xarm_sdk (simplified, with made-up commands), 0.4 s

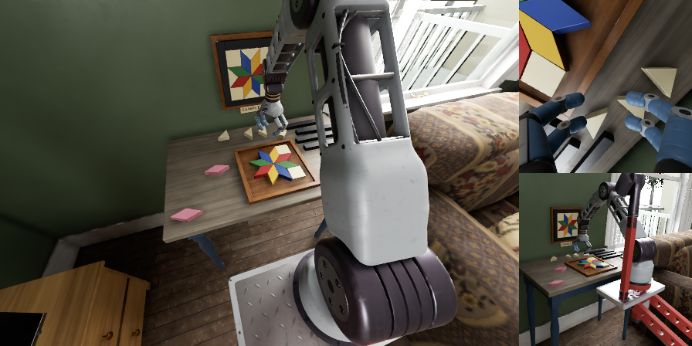R 925 -77 58, 0 0 -100, 82 57 0, 54, tips 19 -35 135, 18 35 135, -18 35 135, -18 -35 135. Camera 305 167 541, 62 -19 -76, -29 -96 0
arm.set_servo_cartesian([924.8, -77.1, 57.7, -179.9, -0.2, 124.8])
arm.set_gripper_position(361)
arm.move_thumb(18.8, -34.9, 134.8)
arm.move_index(18.4, 34.7, 134.8)
arm.move_middle(-18.4, 34.9, 134.8)
arm.move_ring(-18.4, -35.2, 134.8)

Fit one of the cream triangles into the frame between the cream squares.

arm.set_servo_cartesian([977.0, -66.4, 51.4, -179.9, 0.0, 163.5])
arm.set_gripper_position(363)
arm.move_thumb(18.5, -34.4, 133.9)
arm.move_index(18.4, 34.8, 135.3)
arm.move_middle(-18.4, 34.8, 134.9)
arm.move_ring(-18.4, -35.1, 134.9)
